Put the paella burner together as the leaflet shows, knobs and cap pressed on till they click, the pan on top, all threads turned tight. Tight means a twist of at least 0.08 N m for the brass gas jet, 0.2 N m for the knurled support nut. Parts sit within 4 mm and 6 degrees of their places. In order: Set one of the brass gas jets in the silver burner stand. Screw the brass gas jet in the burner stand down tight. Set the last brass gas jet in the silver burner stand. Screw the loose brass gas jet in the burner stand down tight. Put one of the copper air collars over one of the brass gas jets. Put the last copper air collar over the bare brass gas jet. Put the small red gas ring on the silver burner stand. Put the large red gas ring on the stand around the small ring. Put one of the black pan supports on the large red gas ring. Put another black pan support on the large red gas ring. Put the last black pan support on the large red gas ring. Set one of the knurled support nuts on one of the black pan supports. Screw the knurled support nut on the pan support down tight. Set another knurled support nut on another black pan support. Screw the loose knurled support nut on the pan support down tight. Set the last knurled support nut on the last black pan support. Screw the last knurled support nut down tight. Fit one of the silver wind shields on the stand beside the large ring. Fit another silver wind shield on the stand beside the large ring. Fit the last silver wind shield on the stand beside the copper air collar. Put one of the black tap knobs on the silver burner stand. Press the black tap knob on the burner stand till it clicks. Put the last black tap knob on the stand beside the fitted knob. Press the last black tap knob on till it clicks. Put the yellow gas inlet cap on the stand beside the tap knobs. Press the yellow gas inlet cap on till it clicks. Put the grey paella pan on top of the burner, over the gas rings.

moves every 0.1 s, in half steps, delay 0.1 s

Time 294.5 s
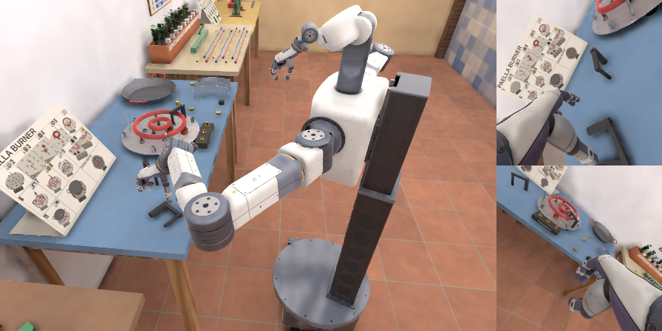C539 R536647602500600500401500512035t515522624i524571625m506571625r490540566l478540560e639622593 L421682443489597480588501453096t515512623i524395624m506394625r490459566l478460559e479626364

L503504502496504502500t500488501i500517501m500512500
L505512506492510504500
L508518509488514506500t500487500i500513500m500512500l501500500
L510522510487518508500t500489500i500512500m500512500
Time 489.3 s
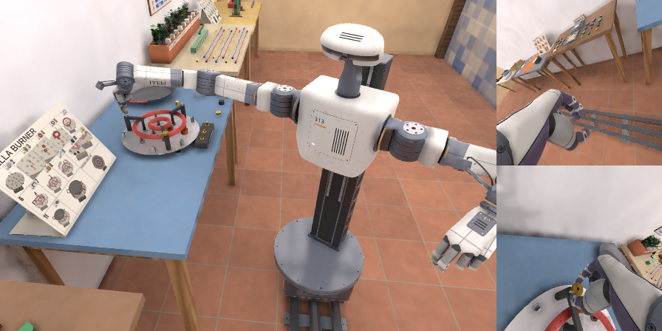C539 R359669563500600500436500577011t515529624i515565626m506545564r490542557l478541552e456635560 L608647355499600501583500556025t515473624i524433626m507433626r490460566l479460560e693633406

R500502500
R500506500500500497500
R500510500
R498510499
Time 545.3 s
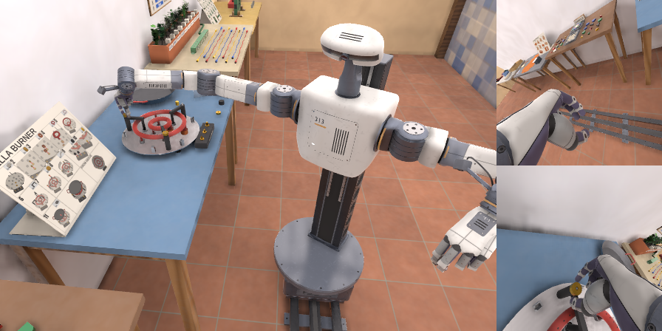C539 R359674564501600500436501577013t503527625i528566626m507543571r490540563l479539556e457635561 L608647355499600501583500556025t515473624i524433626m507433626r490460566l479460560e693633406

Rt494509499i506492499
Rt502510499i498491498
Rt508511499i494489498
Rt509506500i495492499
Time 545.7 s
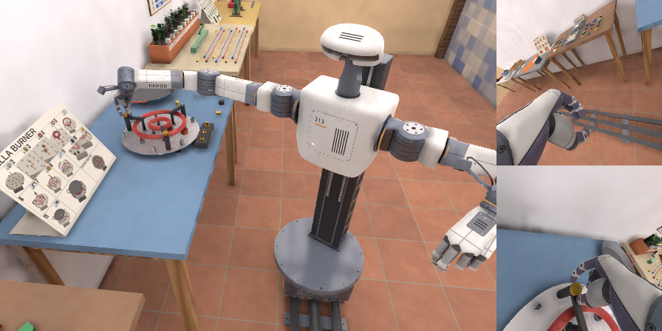C539 R359674564501600500436501577000t501535624i529558625m507543571r490540563l479539556e457635561 L608647355499600501583500556025t515473624i524433626m507433626r490460566l479460560e693633406

Ri496494499
Rt508505499i495495498
Rt509505499i494495497
R500502500t511505498i494495497
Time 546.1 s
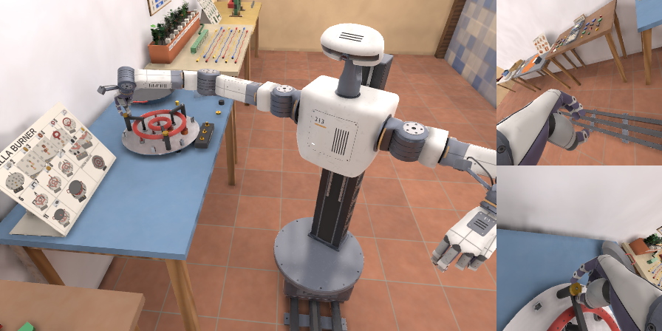C539 R359674564501600500436501577004t503533625i525560625m507543571r490540563l479539556e457635561 L608647355499600501583500556025t515473624i524433626m507433626r490460566l479460560e693633406

Rt512505498i494495497
Rt512507498i493494498
Rt511508498i494493498
Rt510509498
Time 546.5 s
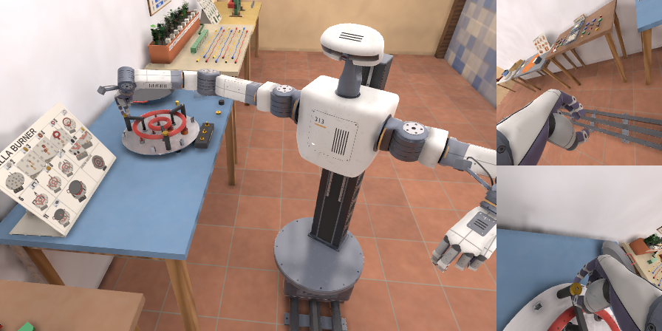C539 R359674564501600500436501577009t511530625i518564626m507543571r490540563l479539556e457635561 L608647355499600501583500556025t515473624i524433626m507433626r490460566l479460560e693633406

Rt505499500i497501500
Rt503497500i498504500
Rt502495500i499505500
Rt498496499i501504499
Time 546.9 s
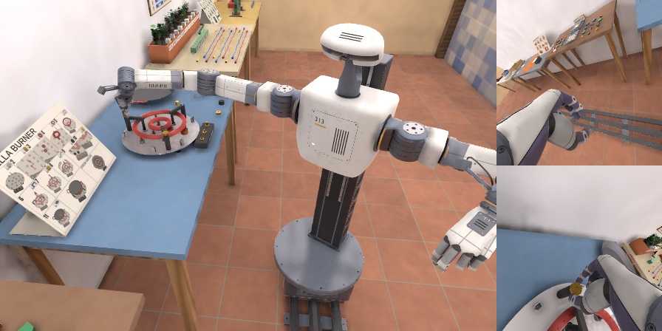C539 R359674564501600500436501577014t517527625i515567626m507543571r490540563l479539556e457635561 L608647355499600501583500556025t515473624i524433626m507433626r490460566l479460560e693633406

Rt491498500i507501500
Rt485503500i513497500
Rt484507500i515493500
Rt490509500i509492500
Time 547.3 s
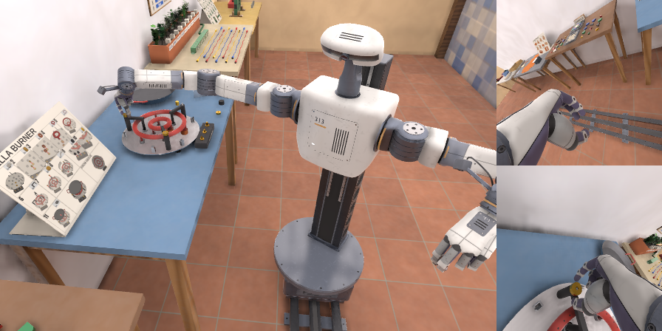C539 R359674564501600500436501577011t500528625i530564625m507543571r490540563l479539556e457635561 L608647355499600501583500556025t515473624i524433626m507433626r490460566l479460560e693633406

Rt499510499i501491499
Rt507511499i496490498
Rt509510498i495490497
Rt509505500i496494498
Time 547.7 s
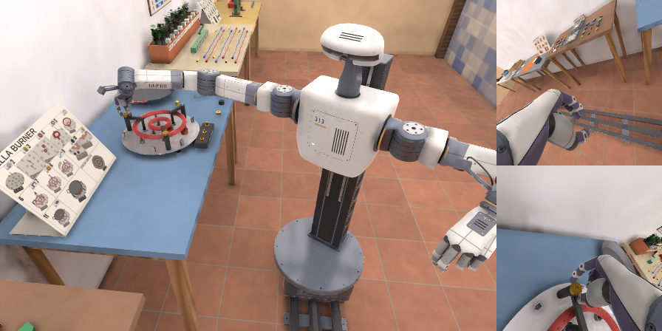C539 R359674564501600500436501577000t501535624i529558625m507543571r490540563l479539556e457635561 L608647355499600501583500556025t515473624i524433626m507433626r490460566l479460560e693633406

Ri495495498
Rt509504499i494495498
Rt510505499i494495498
Rt511505498i493495497
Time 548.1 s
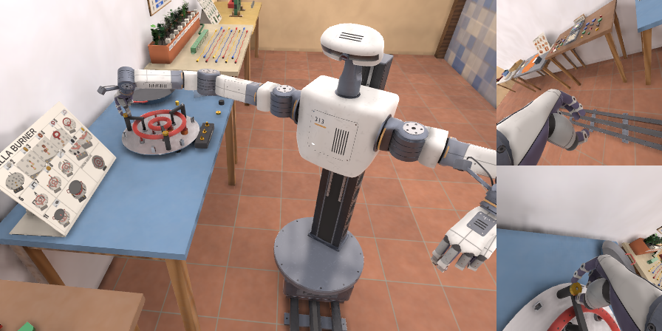C539 R359674564501600500436501577005t505532625i524561625m507543571r490540563l479539556e457635561 L608647355499600501583500556025t515473624i524433626m507433626r490460566l479460560e693633406

Rt512506498i494494497
Rt512508497i494493497
Rt510509497
Rt508510497i497492498
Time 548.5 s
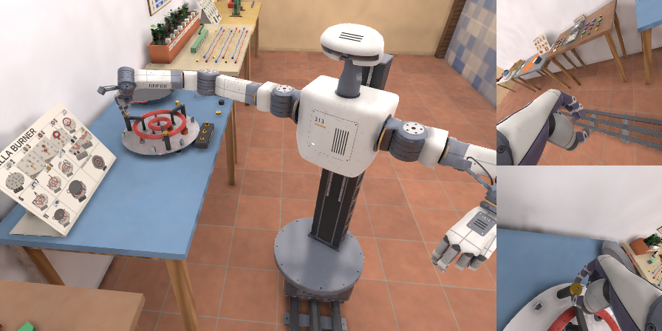C539 R359674564501600500436501577009t513529624i517564625m507543571r490540563l479539556e457635561 L608647355499600501583500556025t515473624i524433626m507433626r490460566l479460560e693633406

Rt504498500i498503500
Rt502495500i498505500
Rt500495500i499505500
Rt494497500i505503500
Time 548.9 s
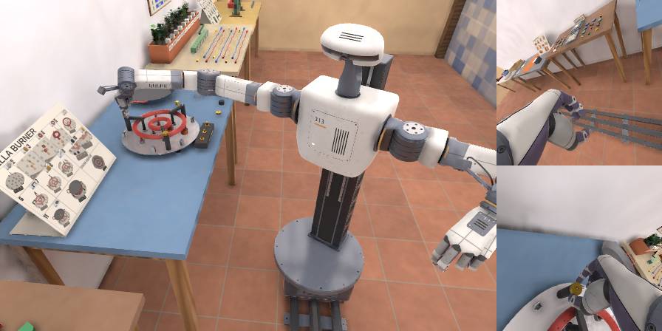C539 R359674564501600500436501577016t516525624i515569625m507543571r490540563l479539556e457635561 L608647355499600501583500556025t515473624i524433626m507433626r490460566l479460560e693633406

Rt487501500i512499500
Rt483506500i515494500
Rt487509500i512492500
Rt495509500i504492500
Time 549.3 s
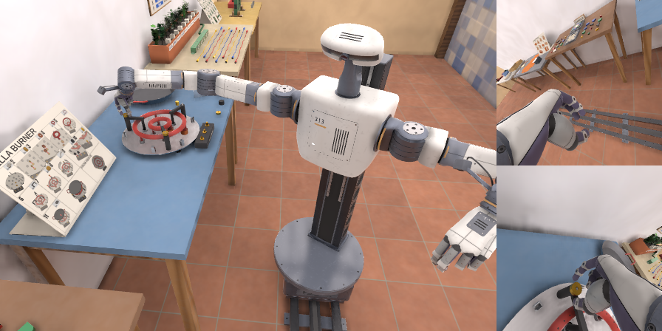C539 R359674564501600500436501577008t499530625i531563625m507543571r490540563l479539556e457635561 L608647355499600501583500556025t515473624i524433626m507433626r490460566l479460560e693633406

Rt504510499i497491498
Rt509511499i494490498
Rt509506500i495493498
hold
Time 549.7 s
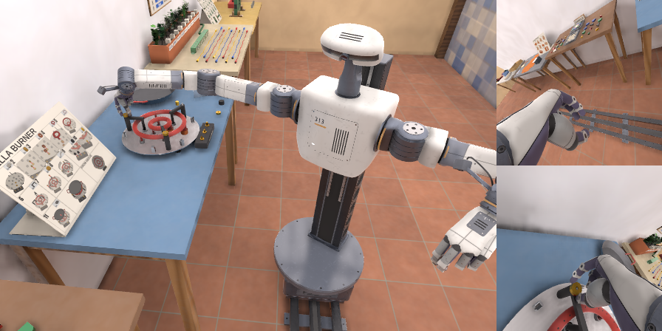C539 R359674564501600500436501577001t502535625i528559625m507543571r490540563l479539556e457635561 L608647355499600501583500556025t515473624i524433626m507433626r490460566l479460560e693633406

Rt509505499i496495498
Rt510505498i495495497
Rt511505498i493495497
Rt512506498i493495497
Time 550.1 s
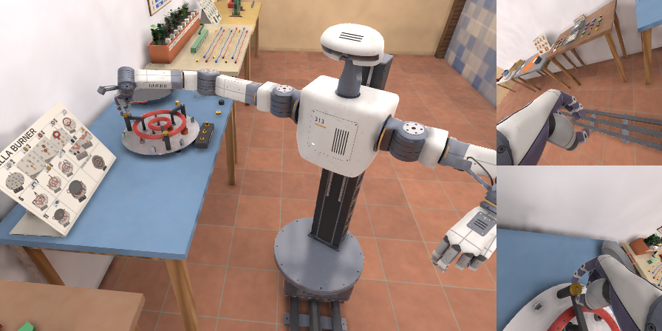C539 R359674564501600500436501577006t506532624i523562625m507543571r490540563l479539556e457635561 L608647355499600501583500556025t515473624i524433626m507433626r490460566l479460560e693633406

R500500500t512507498i493494498
Rt511508498i495492498
Rt509510497i497492498
Rt504499499i497501500
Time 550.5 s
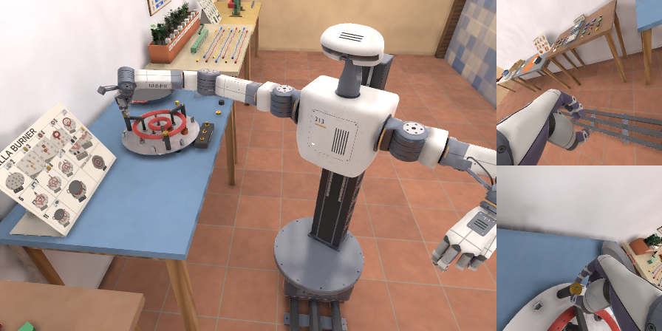C539 R359674564501600500436501577010t515529625i516564625m507543571r490540563l479539556e457635561 L608647355499600501583500556025t515473624i524433626m507433626r490460566l479460560e693633406

Rt502496500i498504500
Rt501495500i499505500
Rt497496500i502504500
Rt490499500i509501500
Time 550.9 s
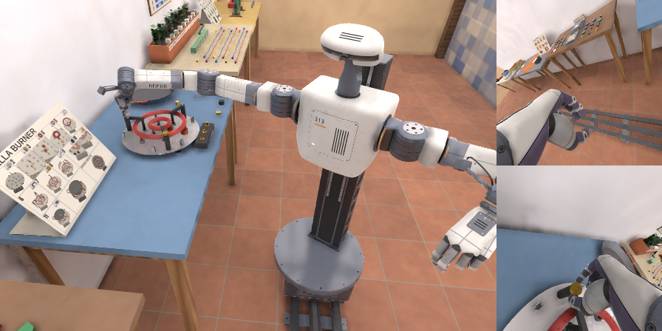C539 R359674564501600500436501577017t515524624i516569625m507543571r490540563l479539556e457635561 L608647355499600501583500556025t515473624i524433626m507433626r490460566l479460560e693633406

Rt484504500i514496500
Rt485508500i515493500
Rt492509499i508492499
Rt501510500i500491499
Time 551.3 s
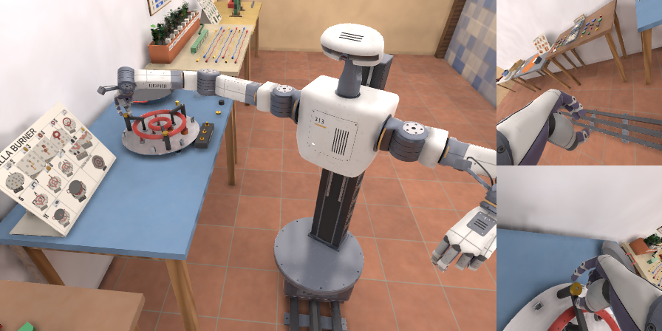C539 R359674564501600500436501577007t499531625i532563625m507543571r490540563l479539556e457635561 L608647355499600501583500556025t515473624i524433626m507433626r490460566l479460560e693633406

Rt507511499i494490498
Rt508510499i494490498
Rt508505499i495494498
Rt509505500i496495498
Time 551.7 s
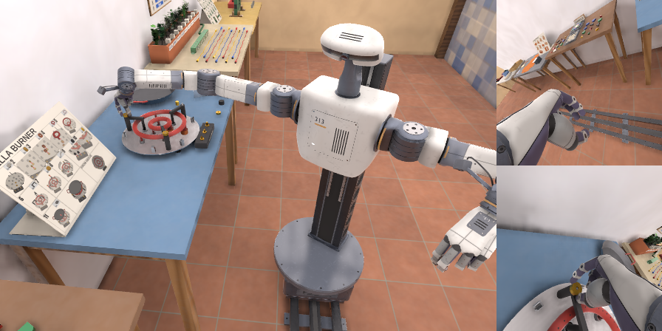C539 R359674564501600500436501577001t502535624i528558625m507543571r490540563l479539556e457635561 L608647355499600501583500556025t515473624i524433626m507433626r490460566l479460560e693633406

Rt510504499i495495497
Rt510505498i494495497
Rt511505498i493495497
Rt512507498i494494498
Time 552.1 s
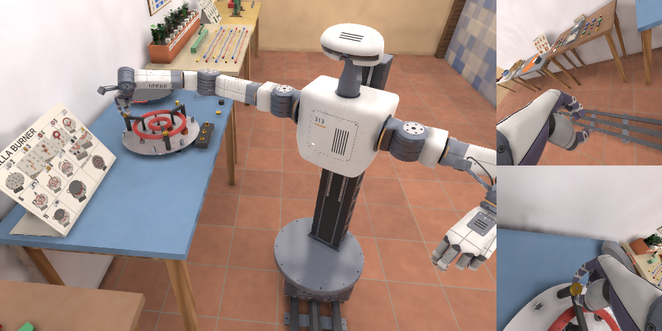C539 R359674564501600500436501577006t506531624i523562625m507543571r490540563l479539556e457635561 L608647355499600501583500556025t515473624i524433626m507433626r490460566l479460560e693633406

Rt511508498i494493498
Rt510509498
Rt508510497
Rt503506498i499495498
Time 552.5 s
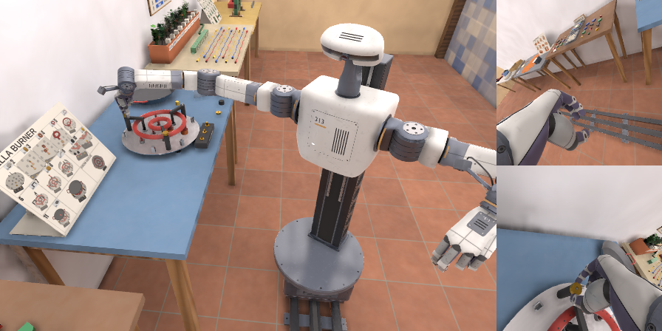C539 R359674564501600500436501577009t515529625i516564625m507543571r490540563l479539556e457635561 L608647355499600501583500556025t515473624i524433626m507433626r490460566l479460560e693633406

Rt501499499i499502499
Rt501495500i499506500
hold
Rt500497500
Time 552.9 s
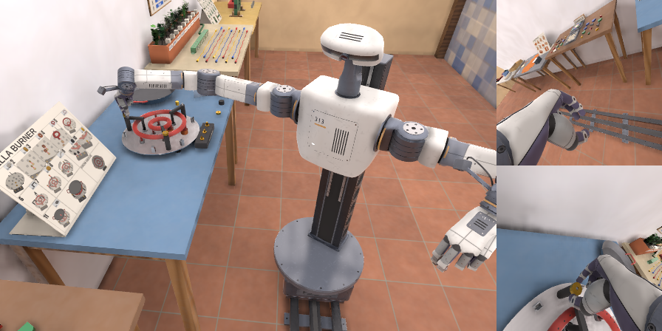C539 R359674564501600500436501577017t516525624i515570625m507543571r490540563l479539556e457635561 L608647355499600501583500556025t515473624i524433626m507433626r490460566l479460560e693633406

Ri500501500
Rt499499500i501500500
Rt500500501i500499500
Rt499500500i500500501m500500502r500500501l500500501
Rt499500500i499500500r500500502l500500502
Ri500500499m499500502
Rt500506500i501493500m499500502r500500502l500500502
Ri500495500
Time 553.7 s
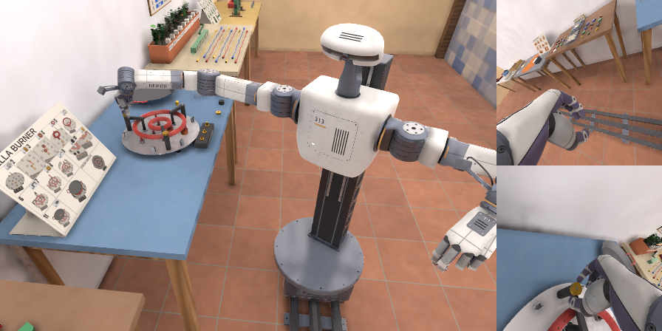C539 R359674564501600500436501577016t515525625i515569625m506543574r490540565l479539559e457635561 L608647355499600501583500556025t515473624i524433626m507433626r490460566l479460560e693633406

hold
Rt500500499i500496500
Rt500504499i501494499m500501499
Rt500509497i501490497m500500497r500500497l500500498
Ri501491497l501500497
Rt500510498m500500497
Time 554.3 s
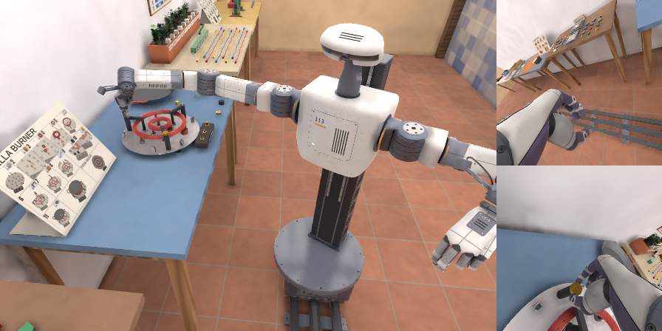C539 R359674564501600500436501577010t515529624i515564625m506543572r491540563l479539557e457635561 L608647355499600501583500556025t515473624i524433626m507433626r490460566l479460560e693633406

Rm500500497r500500497l501501497
Ri501491498m500500497
Rm500500497r499500497l500500498
Rm500500497r499500497l500500498
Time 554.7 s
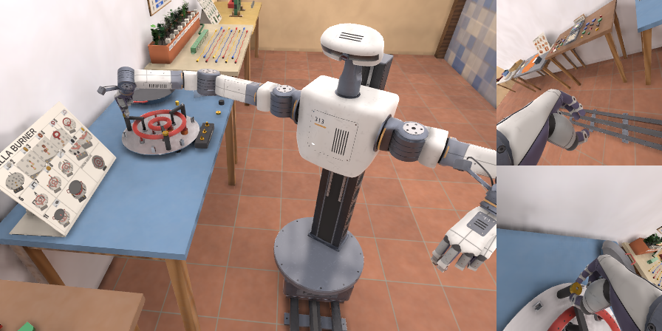C539 R359674564501600500436501577010t515529624i515564626m506544568r490540560l479540554e457635561 L608647355499600501583500556025t515473624i524433626m507433626r490460566l479460560e693633406

hold
Rm500500497r500501497l500501498
hold
Rm500500497l500501498
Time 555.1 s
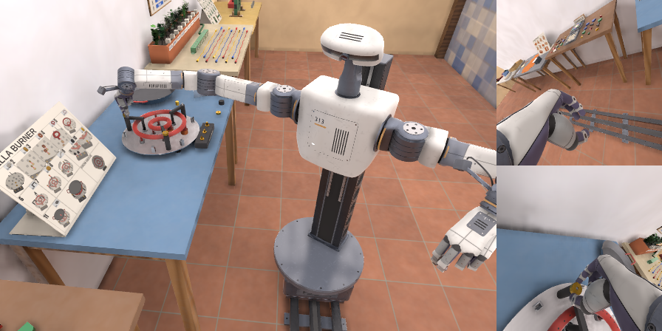C539 R359674564501600500436501577010t515529624i515564626m506544565r490541557l478541552e457635561 L608647355499600501583500556025t515473624i524433626m507433626r490460566l479460560e693633406

hold
Rm500501498r500501499l500501499
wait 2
Rt501504499i501496499m500499502r500499501l500499501
Rt500496500i500504500m500499503r500499502l500499502
Rt498495500i501505500m500499503r500499503
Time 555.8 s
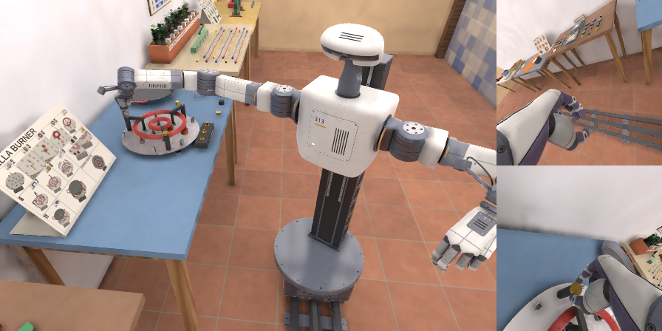C539 R359674564501600500436501577011t515528624i515565626m506544564r490541557l478541552e457635561 L608647355499600501583500556025t515473624i524433626m507433626r490460566l479460560e693633406

Rt493497500i506503500m500500503r500500503l501500502
Rt488502500i512498500
Rt486506500i514494500m500500502r500500502l501500502
Rt490508500i509492500
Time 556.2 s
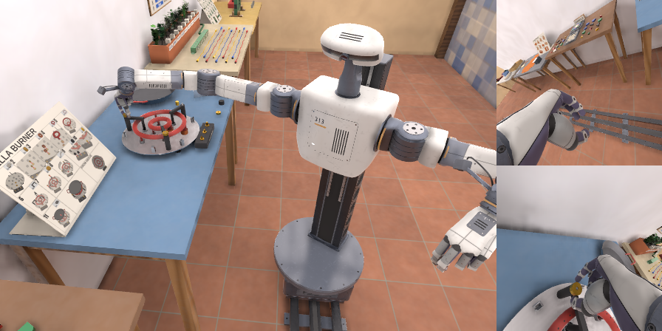C539 R359674564501600500436501577014t506526625i524567626m506543567r490541560l479541554e457635561 L608647355499600501583500556025t515473624i524433626m507433626r490460566l479460560e693633406

Rt497509500i502492499m500500502r500499502
Rt505510499i496490498
Rt508511499i494490498r500500501
Rt509506499i495493498l500499501
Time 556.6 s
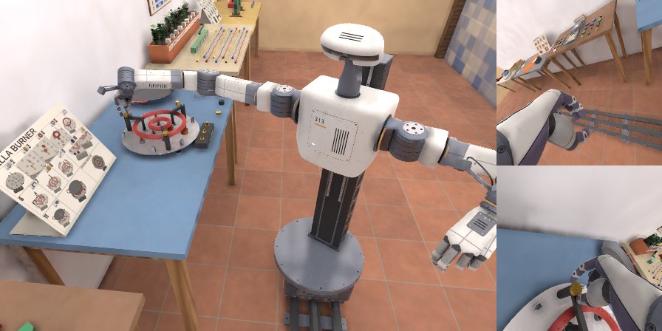C539 R359674564501600500436501577001t501535625i528558626m506543569r490540562l479541555e457635561 L608647355499600501583500556025t515473624i524433626m507433626r490460566l479460560e693633406

hold
Rt510505499i496494497
Ri495494497m500500501
Rt511506498i494494497
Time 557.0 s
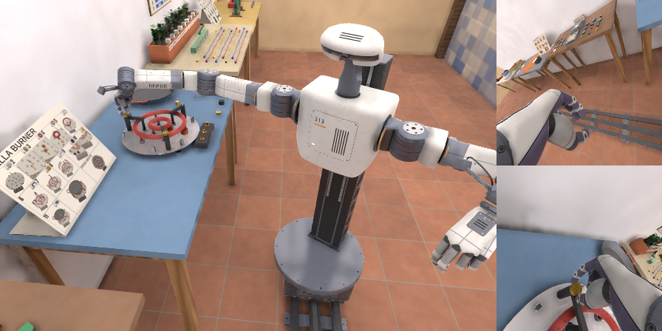C539 R359674564501600500436501577004t504533625i525560626m506543569r490540562l479540556e457635561 L608647355499600501583500556025t515473624i524433626m507433626r490460566l479460560e693633406

Rt511507498i493494497r500500501
Rt511508498
Rt510509498i495492498
Rt509510497
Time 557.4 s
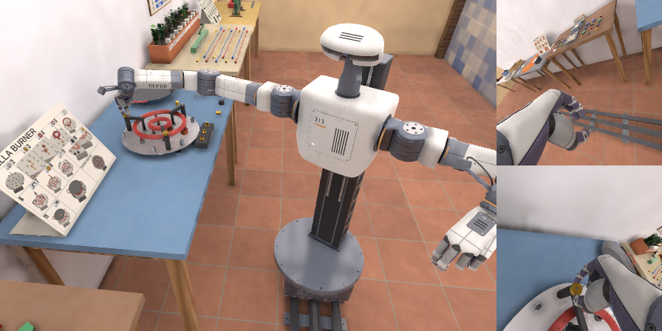C539 R359674564501600500436501577009t510530625i519563625m506543570r490540563l479540556e457635561 L608647355499600501583500556025t515473624i524433626m507433626r490460566l479460560e693633406

Rt504499499i497501500
Rt502496500i499504500
Rt500496500i500505500
Rt496497500i504503500
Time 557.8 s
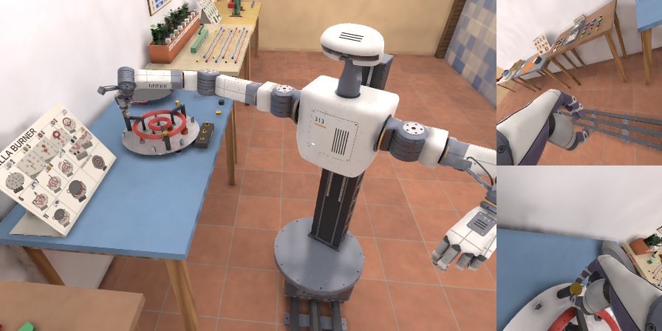C539 R359674564501600500436501577013t515527625i515566626m506544570r490540563l479540556e457635561 L608647355499600501583500556025t515473624i524433626m507433626r490460566l479460560e693633406

Rt490501500i510499500
Rt486505500i513495500
Rt487507500i512493500
Rt495508499i505492499
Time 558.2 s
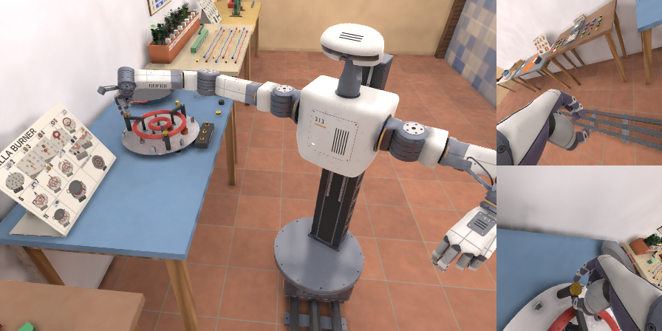C539 R359674564501600500436501577012t503528625i527565626m506544570r490540563l479540556e457635561 L608647355499600501583500556025t515473624i524433626m507433626r490460566l479460560e693633406

Rt503510499i498491498
Rt508511499i494489497
Rt509507500i495493498
hold
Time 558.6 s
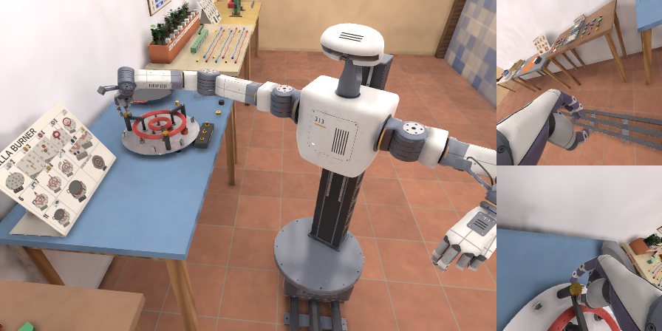C539 R359674564501600500436501577001t501535624i528558625m506544570r490540563l479540556e457635561 L608647355499600501583500556025t515473624i524433626m507433626r490460566l479460560e693633406

Rt509505499i496494498
Rt509505499i495494498
Rt511505498i494494497
Rt511506498i493494497
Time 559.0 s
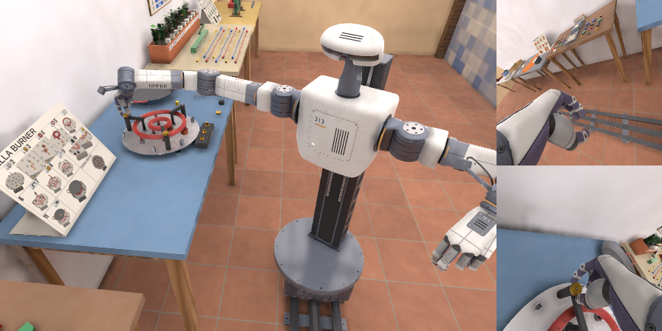C539 R359674564501600500436501577004t504533624i525560626m506544570r490540563l479540556e457635561 L608647355499600501583500556025t515473624i524433626m507433626r490460566l479460560e693633406

Rt512507498i494493497
Rt511508498i495492498
Rt510509498i496491498
Rt505500500i497501500
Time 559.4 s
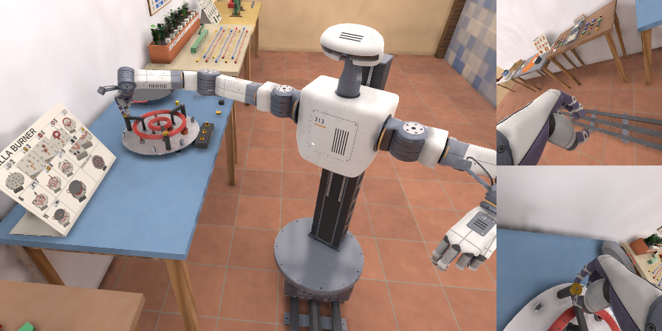C539 R359674564501600500436501577009t511530625i518563626m506544570r490540563l479540556e457635561 L608647355499600501583500556025t515473624i524433626m507433626r490460566l479460560e693633406

Rt503497500i498503500
Rt501495500i499505500
Rt498497500i502504500
Rt492499500i508501500
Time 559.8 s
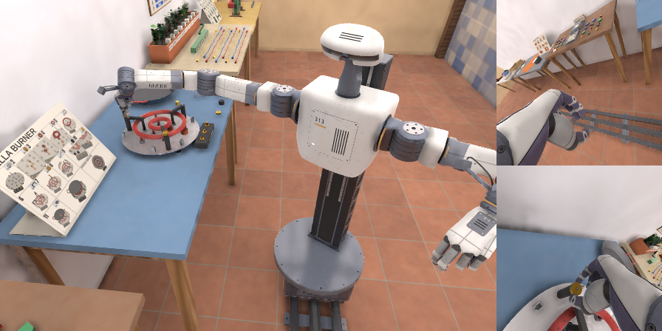C539 R359674564501600500436501577016t514525625i515568626m506544570r490540563l479540556e457635561 L608647355499600501583500556025t515473624i524433626m507433626r490460566l479460560e693633406

Rt487504500i513496500
Rt486507499i513493499
Rt492508499i508493499
Rt500509500i501492499
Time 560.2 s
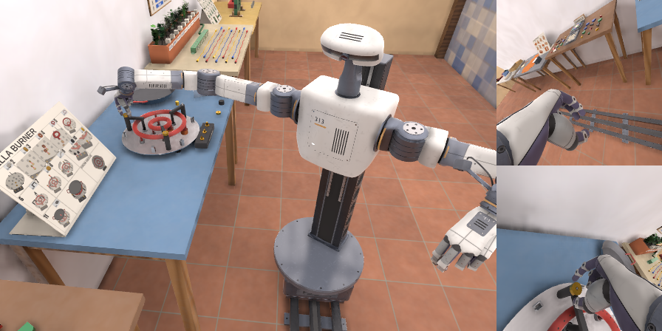C539 R359674564501600500436501577009t500530624i529563626m506544570r490540563l479540556e457635561 L608647355499600501583500556025t515473624i524433626m507433626r490460566l479460560e693633406

Rt506510499i495490498
Rt508510499i494490497
Rt508506500i495494499
Rt509505500i496494498
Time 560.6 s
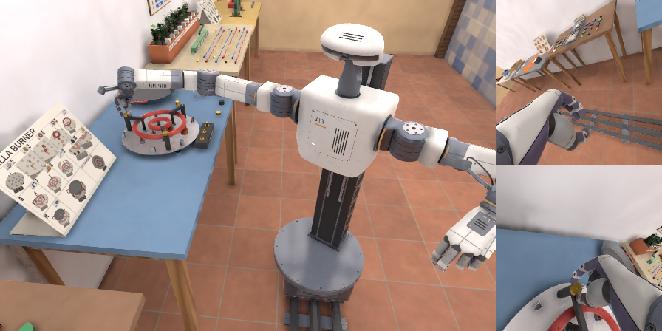C539 R359674564501600500436501577000t502536624i528558625m506544570r490540563l479540556e457635561 L608647355499600501583500556025t515473624i524433626m507433626r490460566l479460560e693633406

Rt509505499i495494498
Rt510505498i495494497
Rt511505498i494494497
Rt512506498i494494497
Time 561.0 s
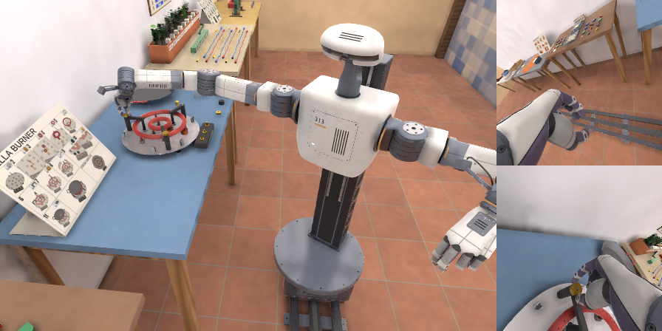C539 R359674564501600500436501577005t504532624i523561626m506544570r490540563l479540556e457635561 L608647355499600501583500556025t515473624i524433626m507433626r490460566l479460560e693633406

Rt512507498i494493497
Rt511509498i495492498
Rt510509498
Rt507507498i499493498
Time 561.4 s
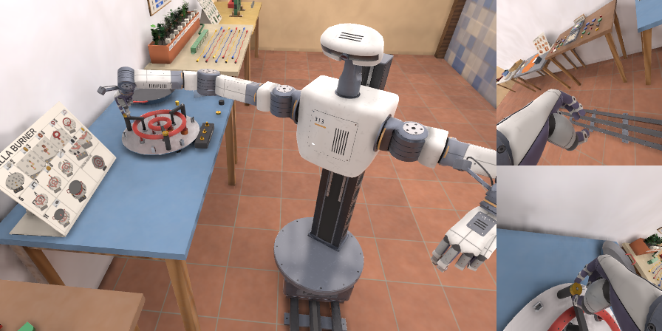C539 R359674564501600500436500577009t510530624i516564626m506544570r490540563l479540556e457635561 L608647355499600501583500556025t515473624i524433626m507433626r490460566l479460560e693633406

Rt505500500i499500499
Rt504495500i499505499
Ri499505500
hold
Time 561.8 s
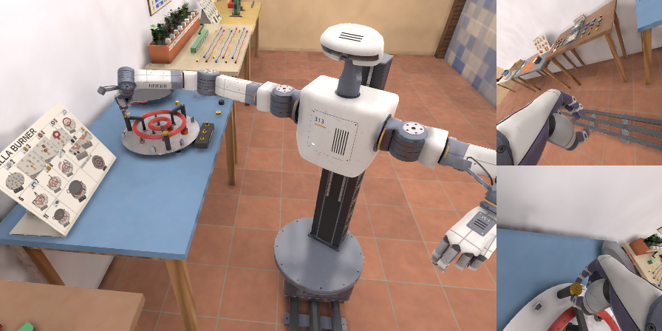C539 R359674564501600500436501577013t514527624i515567625m506544570r490540563l479540556e457635561 L608647355499600501583500556025t515473624i524433626m507433626r490460566l479460560e693633406

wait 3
Rm500500502r500500501
Rr500500502l500500502
Rm500500502
R500494500t500494500i500505500m500500502r500500502
R500478500m500500502l500500502
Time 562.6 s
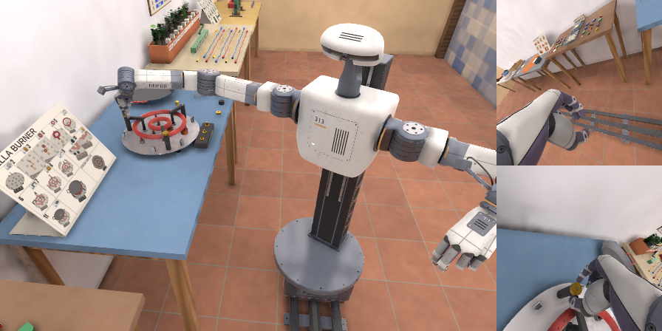C539 R359674564501600500436501577017t515525624i515569626m506543572r490540565l478540558e457635560 L608647355499600501583500556025t515473624i524433626m507433626r490460566l479460560e693633406

R500472500m500500502
R500480500
Rl501499501
R500500500
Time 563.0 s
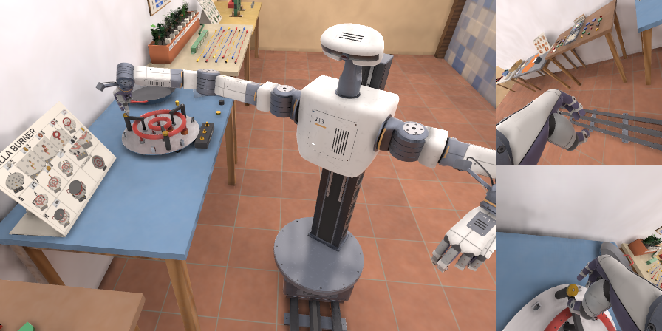C539 R359670564501600500436501577025t515519624i515574626m506543574r490540566l478540559e456635560 L608647355499600501583500556025t515473624i524433626m507433626r490460566l479460560e693633406

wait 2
Rt500498500i500504500m500500502
Rt500490501i501513501m499502517
Rt500479501i502522500m498521540
Rt501473499i507525499m499545545
